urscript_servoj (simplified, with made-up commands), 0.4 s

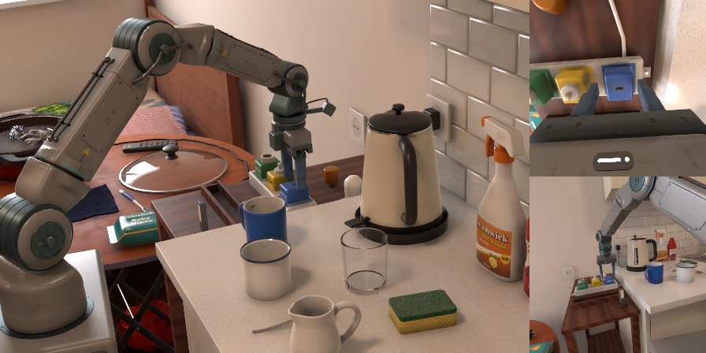R joints -31 43 -4 77 4 59 18, 600 291 62, 1 1 -100, 13 -99 -1, 60. Torso joints 506. Camera 166 -1399 814, 20 90 -39, 97 -24 -7
servoj([-0.5393, 0.7573, -0.0763, 1.3388, 0.0630, 1.0333, 0.3227])
rq_move(116)
set_torso([0.506])

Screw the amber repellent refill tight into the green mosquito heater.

servoj([-0.5374, 0.8827, -0.0283, 1.0371, 0.0142, 1.0777, 0.1611])
